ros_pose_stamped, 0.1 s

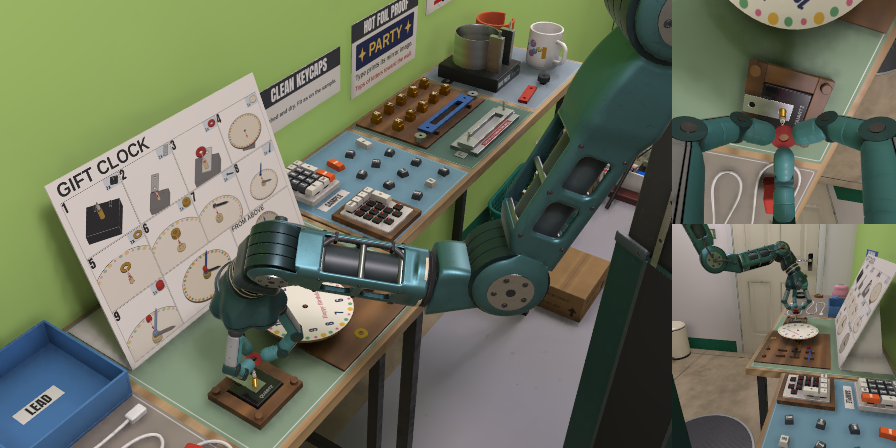R 432 -244 59, 0 0 -100, -21 98 0, 18, tips 0 -17 136, 15 9 136, -15 9 136. Base. Camera 674 491 852, -36 -72 -59, -89 45 0
pose: {position: {x: 0.4319, y: -0.2442, z: 0.0590}, orientation: {x: -0.107, y: 0.994, z: 0.000, w: 0.001}}
gripper: {position: 0.0178}
thumb: {thumb_x: 0.0000, thumb_y: -0.0173, thumb_z: 0.1359}
index: {index_x: 0.0148, index_y: 0.0085, index_z: 0.1363}
middle: {middle_x: -0.0150, middle_y: 0.0086, middle_z: 0.1364}
base: {forward: 0.0000, left: 0.0000, turn_left: 0.000}

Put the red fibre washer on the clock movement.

pose: {position: {x: 0.4319, y: -0.2443, z: 0.0520}, orientation: {x: -0.107, y: 0.994, z: 0.000, w: 0.001}}
gripper: {position: 0.0028}
thumb: {thumb_x: 0.0000, thumb_y: -0.0150, thumb_z: 0.1343}
index: {index_x: 0.0098, index_y: 0.0055, index_z: 0.1332}
middle: {middle_x: -0.0099, middle_y: 0.0056, middle_z: 0.1333}
base: {forward: 0.0002, left: 0.0000, turn_left: 0.001}
